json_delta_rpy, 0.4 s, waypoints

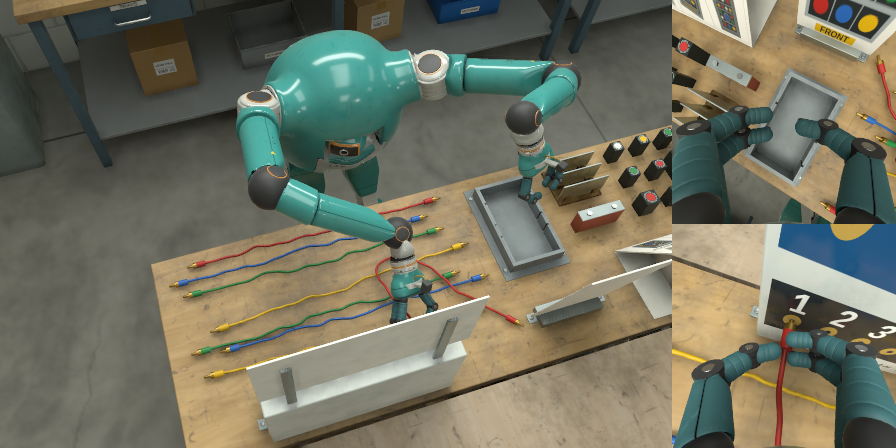R 699 -30 969, 80 -1 -60, 21 -93 29, 4, tips 0 -11 129, 12 10 131, -12 10 131. L 510 345 1093, 35 31 -89, 42 -89 -15, 22, tips 0 20 130, 12 -19 131, -12 -19 131. Base. Camera 1146 -378 2390, -47 16 -87, 31 95 0

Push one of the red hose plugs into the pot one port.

{"right": {"position": {"x": 15.0, "y": -3.1, "z": 1.8}, "rotation": {"roll": -0.3, "pitch": -0.4, "yaw": 0.0}, "grip": 0.04, "thumb": {"thumb_x": 0.0, "thumb_y": 0.0, "thumb_z": 0.1}, "index": {"index_x": 0.0, "index_y": 0.3, "index_z": 0.2}, "middle": {"middle_x": 0.0, "middle_y": 0.8, "middle_z": 0.9}}, "left": {"position": {"x": 0.2, "y": 0.0, "z": -0.1}, "grip": 0.18, "thumb": {"thumb_x": 0.0, "thumb_y": 0.1, "thumb_z": 0.0}, "index": {"index_x": 0.0, "index_y": -0.7, "index_z": -0.3}, "middle": {"middle_x": 0.0, "middle_y": -0.7, "middle_z": -0.3}}, "base": {"forward": -0.3, "left": 0.0, "turn_left": 0.0}}
